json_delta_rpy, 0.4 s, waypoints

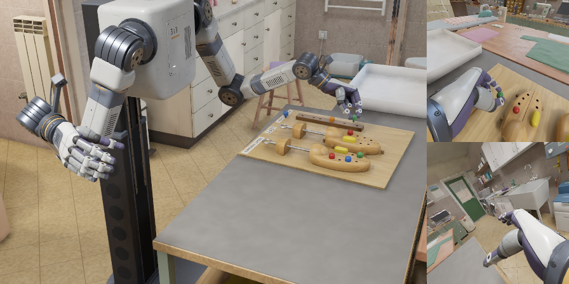R 225 -513 253, 87 31 -38, 40 -90 18, 96, tips 15 -12 123, 21 106 124, 4 106 125, -13 107 122, -28 104 102. L 602 269 83, 46 -45 -76, -69 -72 1, 5, tips 15 -32 124, 16 -60 126, 6 -44 67, -10 -41 60, -21 -40 54. Base. Camera 789 -1280 725, -36 82 -44, 92 39 -3

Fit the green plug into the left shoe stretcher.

{"right": {"position": {"x": -0.2, "y": -0.1, "z": 0.0}}, "left": {"position": {"x": 49.7, "y": -82.7, "z": 5.1}, "rotation": {"roll": -0.4, "pitch": 0.5, "yaw": -4.0}, "grip": 0.00, "thumb": {"thumb_x": 0.7, "thumb_y": -4.4, "thumb_z": -0.9}, "index": {"index_x": 0.5, "index_y": 4.1, "index_z": -1.1}, "middle": {"middle_x": -0.1, "middle_y": 0.1, "middle_z": 0.3}, "ring": {"ring_x": -0.1, "ring_y": -0.2, "ring_z": -0.3}, "little": {"little_x": 0.6, "little_y": 0.5, "little_z": 0.4}}, "base": {"forward": 0.1, "left": 0.0, "turn_left": 0.0}}
